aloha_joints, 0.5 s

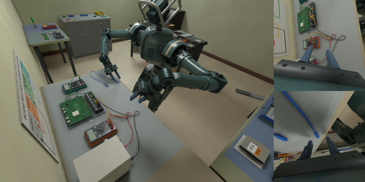R joints 74 58 -102 115 -64 48 -73, 324 -108 35, -24 66 -71, -94 -34 0, 46. L joints 63 84 -50 109 -73 72 89, 448 344 233, 37 -44 -82, -80 30 -52, 46. Torso joints 366. Base. Camera 741 715 709, -46 -59 -66, -82 57 6
[1.103, 1.471, -0.869, 1.907, -1.276, 1.253, 1.550, 0.42, 1.293, 1.015, -1.784, 2.009, -1.116, 0.837, -1.280, 0.42, 0.366, 0.000, 0.000, 0.000]

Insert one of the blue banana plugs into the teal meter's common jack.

[1.298, 1.353, -0.829, 1.969, -0.996, 1.478, 2.392, 0.42, 1.293, 1.015, -1.785, 2.011, -1.121, 0.836, -1.279, 0.42, 0.366, 0.000, 0.000, -0.001]
